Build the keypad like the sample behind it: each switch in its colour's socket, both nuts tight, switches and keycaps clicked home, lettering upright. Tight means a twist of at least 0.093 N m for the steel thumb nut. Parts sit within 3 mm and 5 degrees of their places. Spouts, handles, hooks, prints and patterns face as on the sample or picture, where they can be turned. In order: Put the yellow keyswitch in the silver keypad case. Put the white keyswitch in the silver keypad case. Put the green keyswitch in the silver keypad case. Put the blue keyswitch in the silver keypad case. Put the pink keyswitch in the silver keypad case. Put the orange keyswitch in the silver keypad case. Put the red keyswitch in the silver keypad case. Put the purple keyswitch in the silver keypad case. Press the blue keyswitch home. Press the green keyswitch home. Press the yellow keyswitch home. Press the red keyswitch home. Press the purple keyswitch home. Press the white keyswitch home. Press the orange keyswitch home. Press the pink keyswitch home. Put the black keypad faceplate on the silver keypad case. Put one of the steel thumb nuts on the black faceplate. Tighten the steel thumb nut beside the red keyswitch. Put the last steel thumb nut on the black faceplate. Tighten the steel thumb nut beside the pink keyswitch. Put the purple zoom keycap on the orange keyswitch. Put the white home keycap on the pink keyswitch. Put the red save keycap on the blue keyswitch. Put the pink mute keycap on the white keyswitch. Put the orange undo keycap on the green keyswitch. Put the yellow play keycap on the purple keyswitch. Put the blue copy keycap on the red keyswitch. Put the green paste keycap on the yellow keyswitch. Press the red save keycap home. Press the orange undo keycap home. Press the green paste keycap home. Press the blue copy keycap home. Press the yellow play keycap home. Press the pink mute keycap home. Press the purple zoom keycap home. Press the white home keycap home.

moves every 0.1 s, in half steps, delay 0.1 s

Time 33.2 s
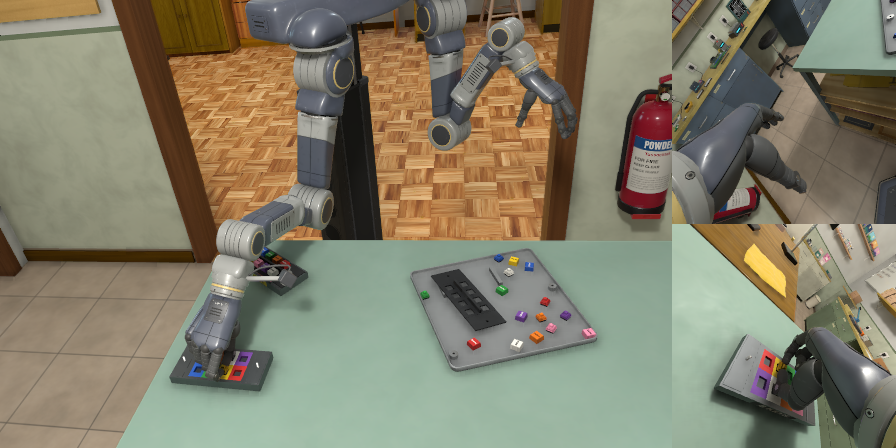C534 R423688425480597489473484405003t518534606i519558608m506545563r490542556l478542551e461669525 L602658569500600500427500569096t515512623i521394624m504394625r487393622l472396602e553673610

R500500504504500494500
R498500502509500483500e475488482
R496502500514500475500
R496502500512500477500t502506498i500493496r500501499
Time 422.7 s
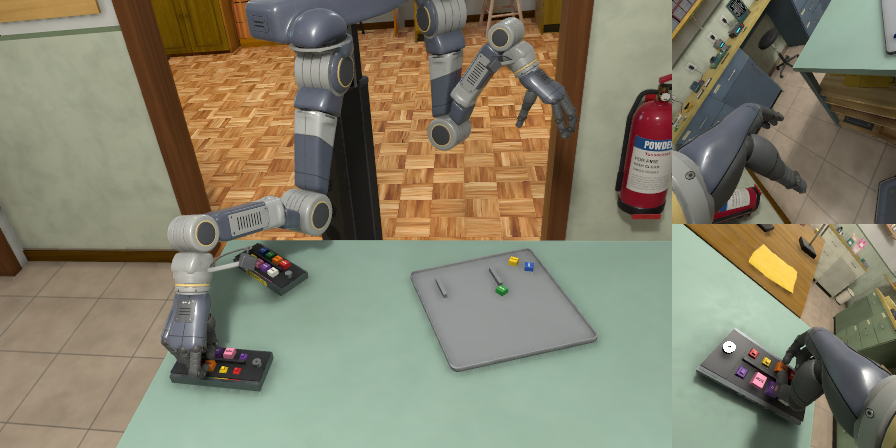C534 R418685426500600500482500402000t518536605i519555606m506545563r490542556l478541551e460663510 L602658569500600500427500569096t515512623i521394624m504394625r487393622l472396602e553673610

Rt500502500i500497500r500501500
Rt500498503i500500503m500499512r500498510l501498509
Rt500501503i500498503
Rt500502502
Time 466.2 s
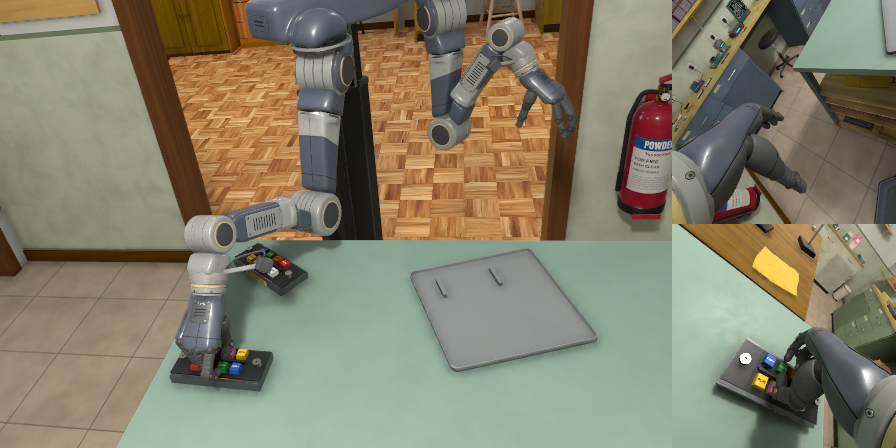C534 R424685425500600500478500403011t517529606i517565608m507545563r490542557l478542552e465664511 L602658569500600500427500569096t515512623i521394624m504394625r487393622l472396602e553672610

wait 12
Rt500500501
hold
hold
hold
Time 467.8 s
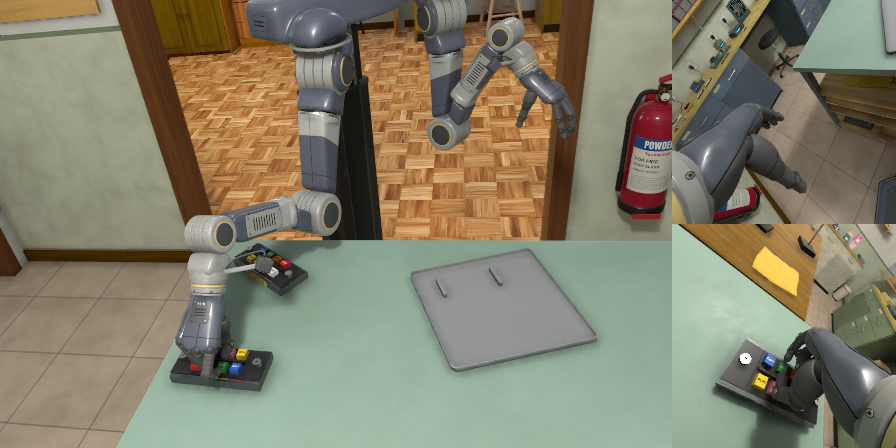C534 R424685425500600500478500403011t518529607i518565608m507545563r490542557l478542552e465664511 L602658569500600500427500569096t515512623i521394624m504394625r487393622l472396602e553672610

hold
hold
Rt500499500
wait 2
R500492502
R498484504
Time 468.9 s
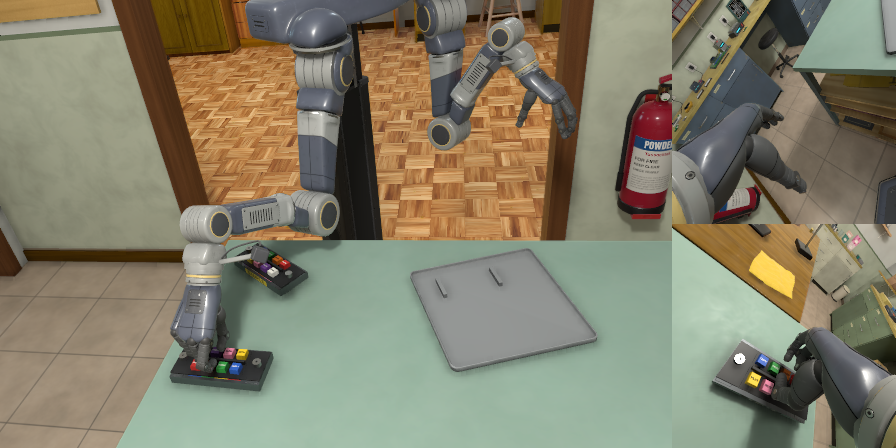C534 R422678427500600500478500403010t517529607i518565608m507544568r490542560l479540554e464663509 L602658569500600500427500569096t515512623i521394624m504394625r487393622l472396602e553672610

R479494519m499500504r500498504
R489498513m500500503l501499504
R494498506m500500502r500500502
Rr500500502l501500501
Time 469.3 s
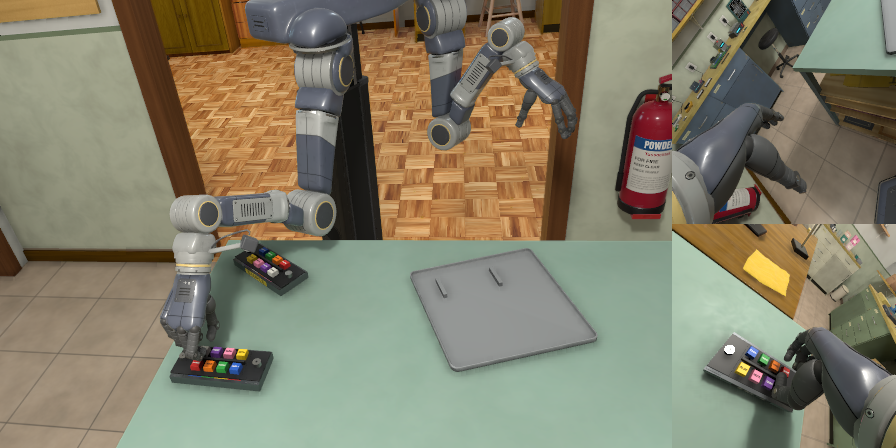C534 R418677430500600500478500403010t517530607i518565607m506543573r490539564l479539558e463663509 L602658569500600500427500569096t515512623i521394624m504394625r487393622l472396602e553672610

Rl500500501
Rr500501501
Rr500501501
Rt500498502i499502504
Rt501490511i498511513
Rt502478517i497527517
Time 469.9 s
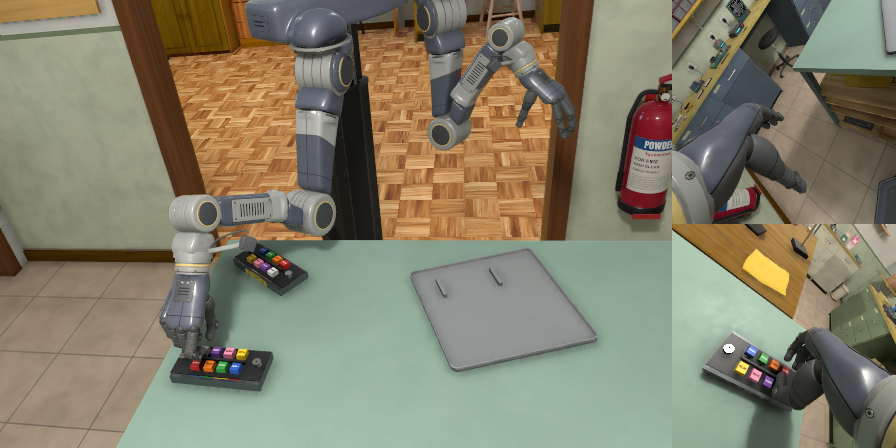C534 R418677430500600500478500403011t517529608i517566610m506543574r490540566l479539559e463663509 L602658569500600500427500569096t515512623i521394624m504394625r487393622l472396602e553672610

Rt499468515i499535511
Rt498469506i500525504
Rt497480500i501514499
Rt498490498
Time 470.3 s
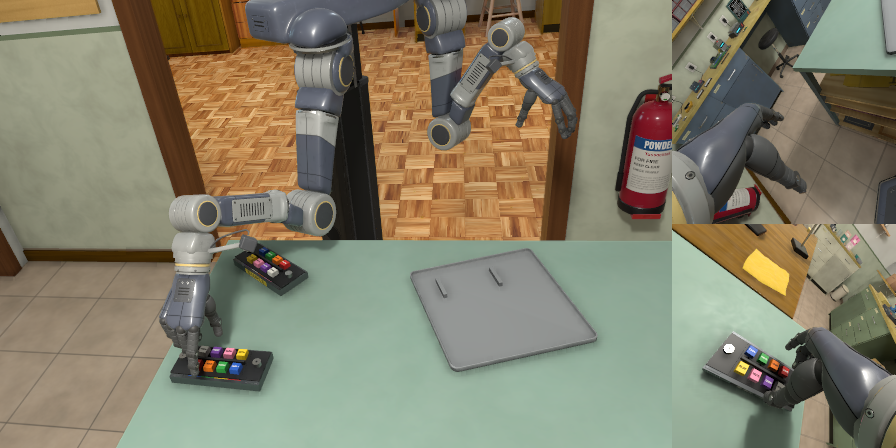C534 R418677430500600500478500403064t517494625i515603625m506544574r490540566l479539559e463663509 L602658569500600500427500569096t515512623i521394624m504394625r487393622l472396602e553672610

hold
Rt499503501i500498501
Rt500511501i500490501
R498496504i500488501
Rt500512500i500487500
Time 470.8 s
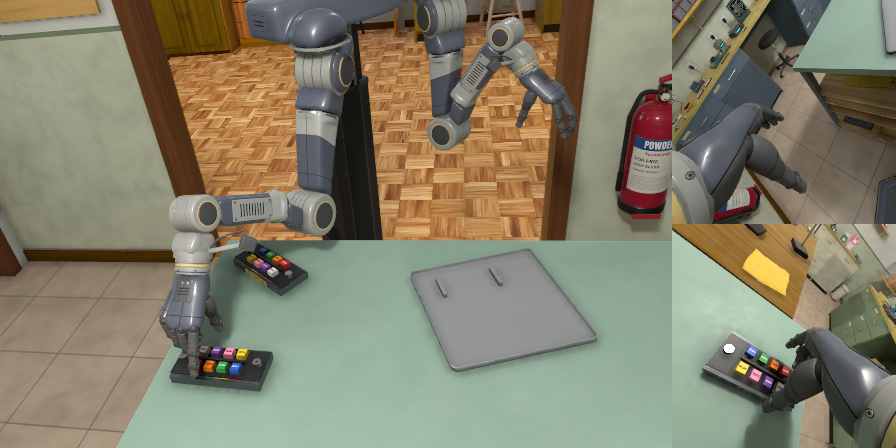C534 R418677430500600500478500402057t516498625i515596625m506544574r490540566l479539559e462663509 L602658569500600500427500569096t515512623i521394624m504394625r487393622l472396602e553672610

Rt500510500i500488500
Rt499512500i499487500
Rt500512500i500487500
Rt500511500i500488500
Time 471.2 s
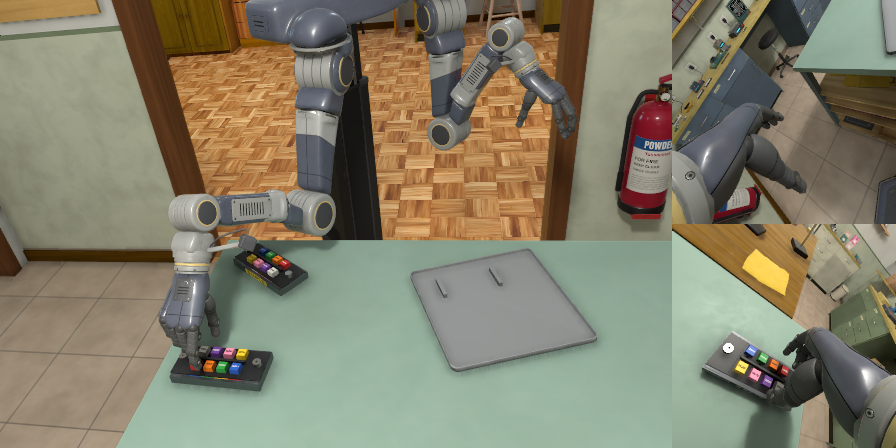C534 R418677430500600500478500403033t515513625i515578625m506544574r490540566l479539559e462662509 L602658569500600500427500569096t515512623i521394624m504394625r487393622l472396602e553672610

Rt500510500i500495500
Rt500508500i500495500
Rt500499500
Rt500499500i500499500
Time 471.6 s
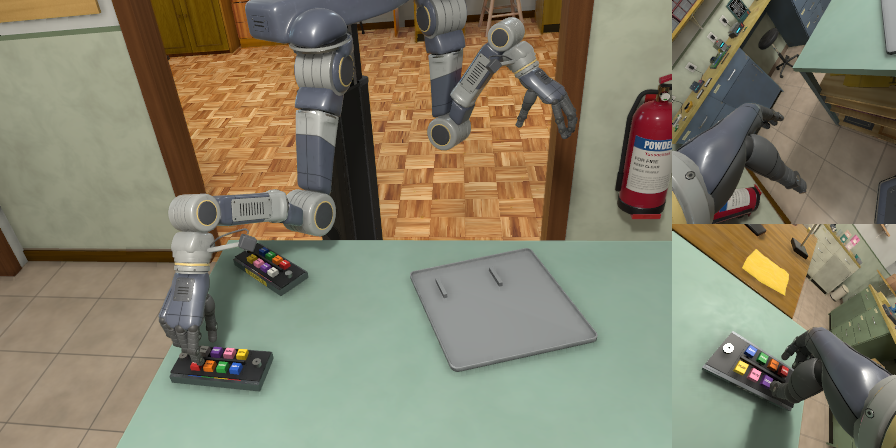C534 R418677430500600500478500403024t515519625i515572625m506543574r490540566l479539559e462662509 L602658569500600500427500569096t515512623i521394624m504394625r487393622l472396602e553672610

Rt500501500i500499500
Rt500508499i500495499m500500499r500500499l500500499
Rt500504500i500498500m500500501r499500500l501500500
Rt500504499i500496499m500500501r500500499
Rt500499500i500501500r500500501l500500501
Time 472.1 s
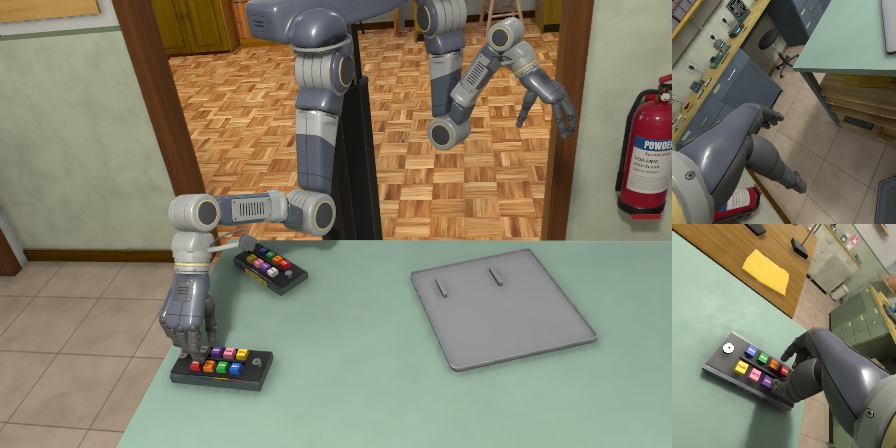C534 R418677430500600500478500403018t515524624i515570625m506543574r490540566l479539559e462662509 L602658569500600500427500569096t515512623i521394624m504394625r487393622l472396602e553672610

hold
R496496504
R494496506
R494496506
R496498506
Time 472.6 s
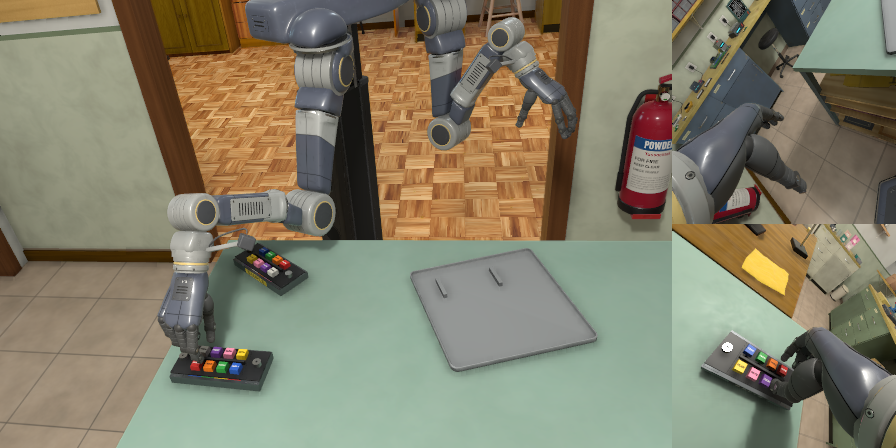C534 R417677430500600500478500403019t515523624i515571625m506543574r490540566l478539560e462662509 L602658569500600500427500569096t515512623i521394624m504394625r487393622l472396602e553672610

R496498506
R496498506
R494498506
R494498506
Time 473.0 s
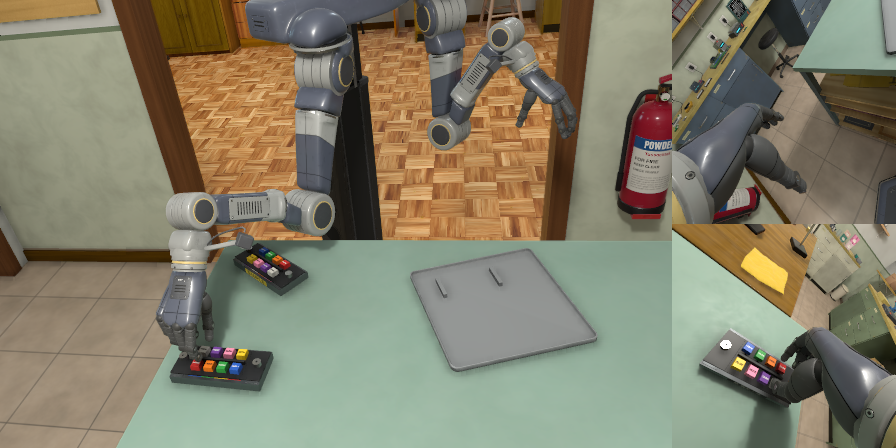C534 R416677431500600500478500403019t515523624i515571625m506543574r490540566l478539560e462662509 L602658569500600500427500569096t515512623i521394624m504394625r487393622l472396602e553672610

R496498506
R496498506
R495498508
R494498506
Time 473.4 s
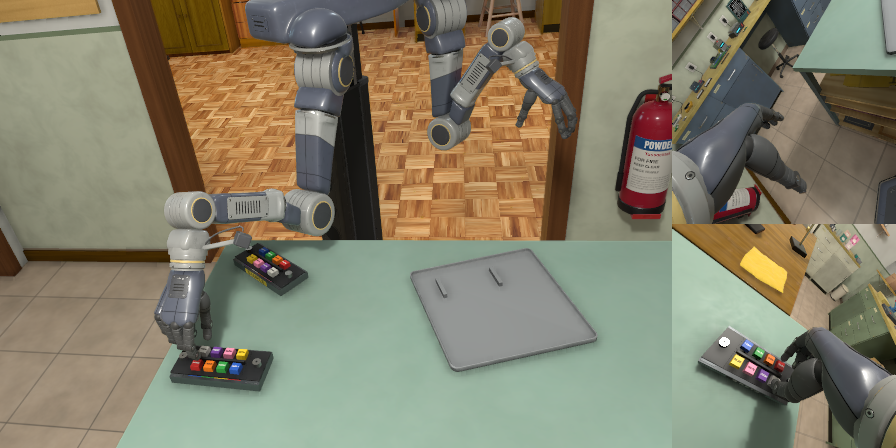C534 R415677432500600500478500402019t515523624i515571625m506543574r490540566l478539560e462663509 L602658569500600500427500569096t515512623i521394624m504394625r487393622l472396602e553672610

R494498506
R494498506
R496498506
R496498506
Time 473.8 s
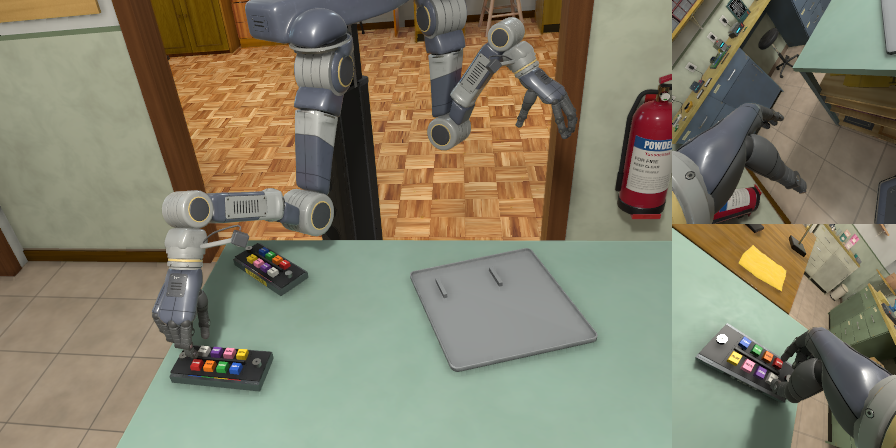C534 R414677433500600500478500403019t515523624i515571625m506543574r490540566l478539560e461663510 L602658569500600500427500569096t515512623i521394624m504394625r487393622l472396602e553672610

R496498506
R496500506
R494502506
hold
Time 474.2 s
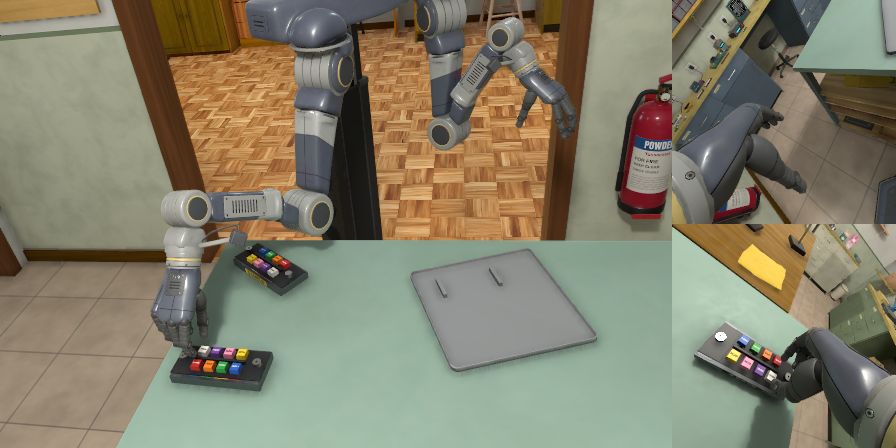C534 R413677434500600500478500403019t515523624i515571625m506543574r490540566l478539560e461663510 L602658569500600500427500569096t515512623i521394624m504394625r487393622l472396602e553672610

R498500504
hold
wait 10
R500500502500498500500
R500506502
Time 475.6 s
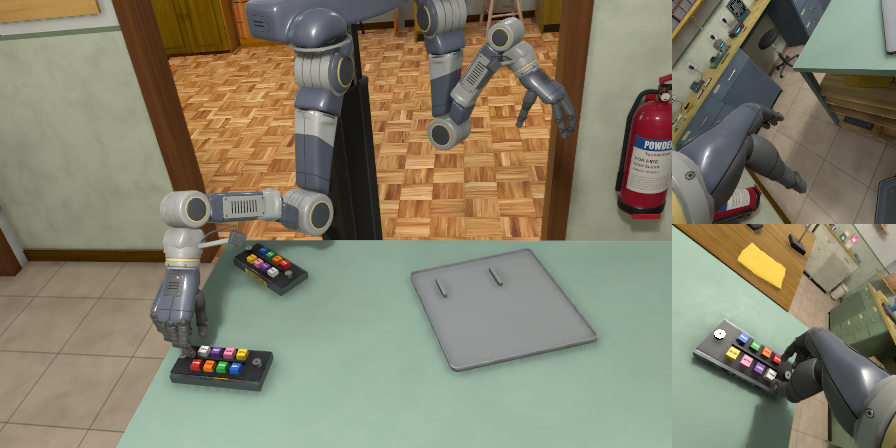C534 R413677434500600500478500402019t515523624i515571625m506543574r490540566l478539560e461663510 L602658569500600500427500569096t515512623i521394624m504394625r487393622l472396602e553672610

R500514502
R500524504502500500500
R500532506506500498500
R501538508510500497500i499501501
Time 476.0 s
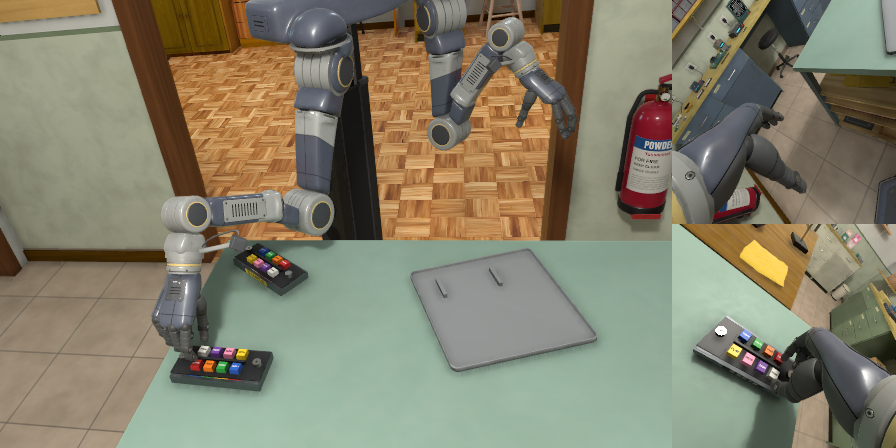C534 R413681434500600500479500402019t515523624i516570624m506543574r490540566l478539560e461663511 L602658569500600500427500569096t515512623i521394624m504394625r487393622l472396602e553672610

R503552510512500497500
R503554512514500497500
hold
Ri500503502
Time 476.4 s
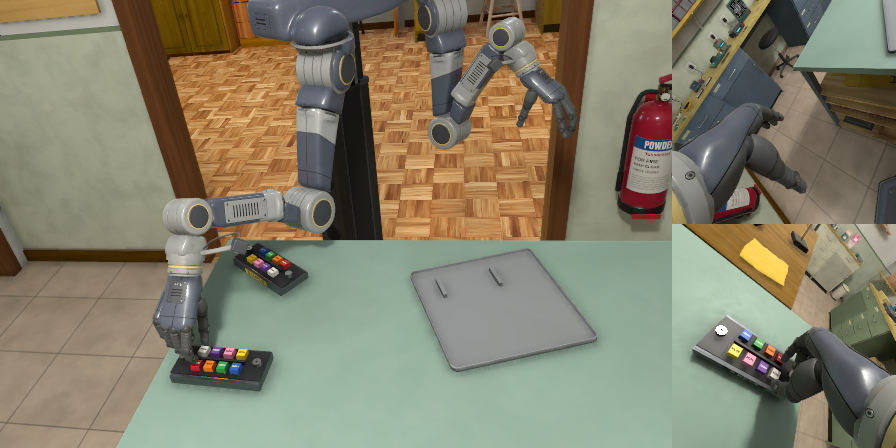C534 R413681434499600501478500402019t515523624i515569624m506543574r490540566l478539560e461663511 L603659570500600500427500569096t515512623i521394624m504394625r487393622l472396602e553672610

Ri500503503
R501546512512500495500i500504503
R501536510510500495500
R500514506506500498500i500505502
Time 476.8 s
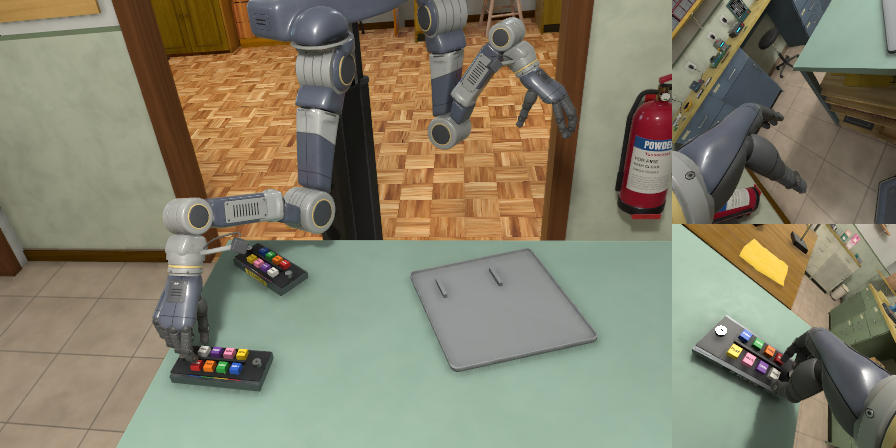C534 R413680434500600499478499402019t515523624i515569625m506543574r490540566l478539560e462663511 L603659570500600500427500569096t515512623i521394624m504394625r487393622l472396602e553673610

R502492502502500500500
R510486497i499504501
R522486495i499501500
R528496498i500498499
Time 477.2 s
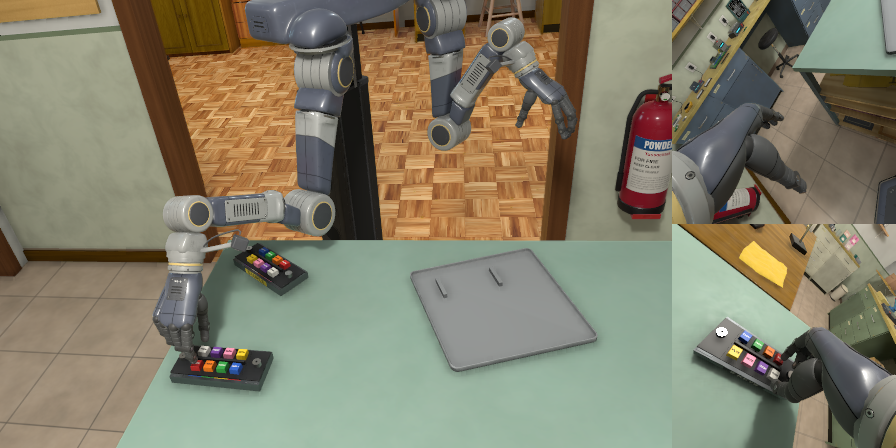C534 R414679433500600500478500402021t515523624i515574627m506543574r490540566l478539560e462664511 L602658569500600500427500569096t515512623i521394624m504394625r487393622l472396602e553673610

R526506500
R516518501502500498500i500498499
R506528504506500498500
R503540508510500497500
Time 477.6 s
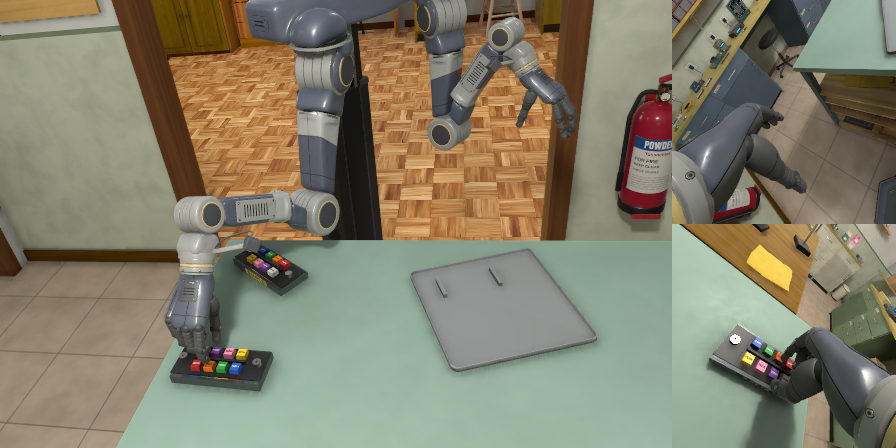C534 R419680433500600500478500402020t515523624i515571626m506543574r490540566l478539560e464664512 L602658569500600500427500568096t515512623i521394624m504394625r487393622l472396602e553672610

R503554510514498497500
R503556510514498495500
hold
hold
